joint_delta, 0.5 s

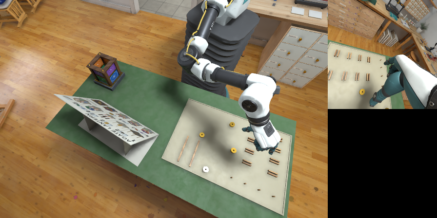R joints 21 63 91 58 -73 10, 494 -560 209, 0 2 -100, 99 -14 0, 72, tips 15 -12 123, 15 106 124, 7 44 74, -10 40 66, -22 39 60. Torso joints 352. Base. Camera 370 -922 823, -34 32 -88, 74 68 -4

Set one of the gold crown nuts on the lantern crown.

R499501500502502500501t501500501i500500500m500500500r500500500l500500501 B502502530
